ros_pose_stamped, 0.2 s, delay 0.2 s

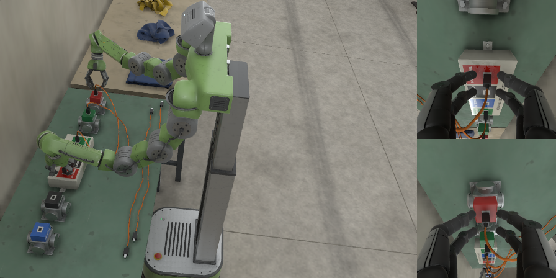R 574 -458 146, 0 33 -94, -100 2 0, 36, tips 18 -26 147, 18 26 147, -18 26 147, -18 -26 147. L 592 124 106, -1 -32 -95, 100 -2 0, 36, tips 18 26 147, 18 -26 147, -18 -26 146, -18 26 146. Base. Camera 73 1337 1502, -6 -73 -68, -99 -3 12
right_pose: {position: {x: 0.5740, y: -0.4578, z: 0.1462}, orientation: {x: -0.691, y: 0.703, z: 0.119, w: 0.119}}
right_gripper: {position: 0.0360}
right_thumb: {thumb_x: 0.0184, thumb_y: -0.0260, thumb_z: 0.1467}
right_index: {index_x: 0.0184, index_y: 0.0260, index_z: 0.1466}
right_middle: {middle_x: -0.0184, middle_y: 0.0260, middle_z: 0.1471}
right_ring: {ring_x: -0.0184, ring_y: -0.0259, ring_z: 0.1470}
left_pose: {position: {x: 0.5924, y: 0.1235, z: 0.1063}, orientation: {x: 0.704, y: 0.691, z: -0.114, w: 0.113}}
left_gripper: {position: 0.0360}
left_thumb: {thumb_x: 0.0184, thumb_y: 0.0262, thumb_z: 0.1466}
left_index: {index_x: 0.0184, index_y: -0.0258, index_z: 0.1466}
left_middle: {middle_x: -0.0184, middle_y: -0.0263, middle_z: 0.1464}
left_ring: {ring_x: -0.0184, ring_y: 0.0261, ring_z: 0.1464}
base: {forward: 0.0000, left: 0.0000, turn_left: 0.000}

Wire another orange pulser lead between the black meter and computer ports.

right_pose: {position: {x: 0.5646, y: -0.4821, z: 0.1544}, orientation: {x: -0.694, y: 0.701, z: 0.104, w: 0.131}}
right_gripper: {position: 0.0358}
right_thumb: {thumb_x: 0.0184, thumb_y: -0.0257, thumb_z: 0.1467}
right_index: {index_x: 0.0184, index_y: 0.0261, index_z: 0.1465}
right_middle: {middle_x: -0.0184, middle_y: 0.0258, middle_z: 0.1471}
right_ring: {ring_x: -0.0184, ring_y: -0.0258, ring_z: 0.1471}
left_pose: {position: {x: 0.5883, y: 0.1524, z: 0.1248}, orientation: {x: 0.705, y: 0.690, z: -0.110, w: 0.119}}
left_gripper: {position: 0.0363}
left_thumb: {thumb_x: 0.0184, thumb_y: 0.0265, thumb_z: 0.1465}
left_index: {index_x: 0.0184, index_y: -0.0259, index_z: 0.1466}
left_middle: {middle_x: -0.0184, middle_y: -0.0262, middle_z: 0.1461}
left_ring: {ring_x: -0.0184, ring_y: 0.0264, ring_z: 0.1463}
